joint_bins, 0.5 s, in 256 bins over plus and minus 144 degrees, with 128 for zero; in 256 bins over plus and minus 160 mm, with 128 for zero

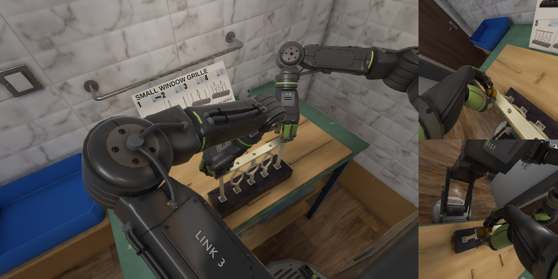R joints 94 35 -88 84 131 -95 -89, 428 -121 236, -1 1 -100, -79 62 1, 24, tips 15 28 125, 24 66 126, 7 67 125, -10 40 66, -21 39 59. L joints 121 17 -115 110 96 -100 151, 427 117 238, 0 0 -100, -37 -93 0, 26, tips 15 -26 124, 24 -67 125, 6 -67 125, -10 -40 66, -21 -39 60. Torso joints 449. Base. Camera 132 265 731, 61 -27 -74, -49 -87 -10

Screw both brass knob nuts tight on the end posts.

128 126 128 126 127 124 122 6 130 146 121 126 120 125 127 121 125 128 128 126 128 128 126 130 125 125 125 133 129 132 10 129 115 124 127 135 126 128 134 126 128 128 125 128 128 126 128 128 128 128
